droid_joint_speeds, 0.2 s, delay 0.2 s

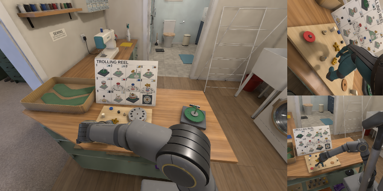R joints -51 20 18 100 -50 62 82, 333 357 36, 2 -20 -98, 99 11 0, 23, tips 13 14 90, 14 64 91, 5 36 63. Torso joints 385. Base. Camera 24 167 567, 76 7 -64, 9 -100 0

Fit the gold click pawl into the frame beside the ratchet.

[0.07, -0.02, -0.03, 0.07, -0.03, -0.12, -0.06, 0.71, 0.000, 0.000, 0.000, 0.000, 0.000, 0.000, 0.000, 0.000, 0.000, 0.000, 0.000, 0.000, 0.00]
